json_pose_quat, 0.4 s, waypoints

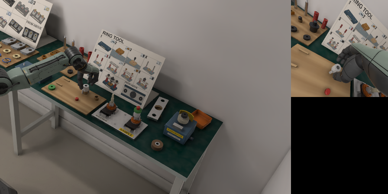R 688 139 851, 0 0 -100, 90 43 0, 46, tips 19 24 149, 31 88 150, 8 89 150, -13 48 80. Camera 172 -1151 1863, 46 65 -60, 87 -45 18
{"arm": {"position": [0.688, 0.139, 0.851], "rotation": [0.002, -0.533, -0.846, -0.001], "gripper": 0.046, "thumb": [0.019, 0.024, 0.149], "index": [0.031, 0.088, 0.150], "middle": [0.008, 0.089, 0.150], "ring": [-0.013, 0.048, 0.080]}}

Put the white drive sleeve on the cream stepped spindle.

{"arm": {"position": [0.688, 0.139, 0.840], "rotation": [-0.003, -0.534, -0.846, 0.000]}}
